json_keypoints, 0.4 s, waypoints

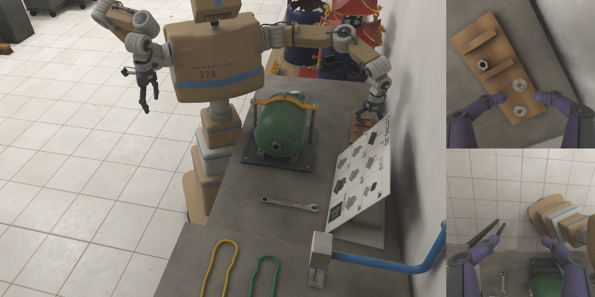R 331 -322 334, -3 0 -100, -88 48 3, 69, tips 0 -44 146, 0 43 147. L 396 592 45, 0 0 -100, 86 51 0, 40, tips 0 28 130, 0 -28 130. Base. Camera 1491 -300 1066, -74 15 -65, 25 97 -6
{"right": {"points": [335.0, -321.4, 454.3, 370.2, -343.1, 333.1, 291.8, -300.2, 335.7], "thumb": [0.0, -43.5, 145.7], "index": [0.0, 42.5, 146.6]}, "left": {"points": [395.3, 591.7, 164.9, 421.3, 607.2, 45.0, 370.0, 576.9, 44.8], "thumb": [0.0, 28.4, 129.7], "index": [0.0, -27.8, 130.3]}, "base": [0.0, 0.0, 0.000]}

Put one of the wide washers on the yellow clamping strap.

{"right": {"points": [335.1, -321.3, 454.3, 370.4, -343.0, 333.1, 291.8, -300.0, 335.6], "thumb": [0.0, -43.7, 145.7], "index": [0.0, 42.8, 146.6]}, "left": {"points": [393.6, 589.8, 127.4, 419.4, 605.3, 7.4, 368.0, 574.9, 7.3], "thumb": [0.0, 28.2, 129.6], "index": [0.0, -28.2, 130.5]}}
